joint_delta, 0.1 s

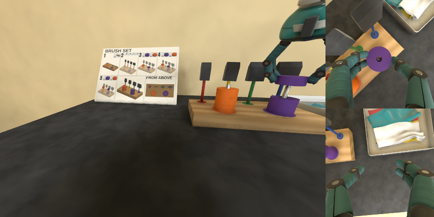R joints 86 142 -74 118 112 -53 101, 361 -557 184, 42 -8 -90, -20 -98 -1, 72, tips 0 -45 145, 12 44 146, -12 44 147. L joints 135 -7 -85 41 -80 64 -67, 482 -335 141, 27 -33 -91, -81 -58 -3, 48, tips 0 32 145, 12 -33 147, -12 -33 147. Torso joints 410. Base. Head 0 20. Camera 193 0 159, 94 0 -34, 0 -100 0

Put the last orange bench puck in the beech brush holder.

R500500500500500500500501t500500500i500500500m500501500 L496500497504497495503486t500483495i500515497m500514497 B500500500
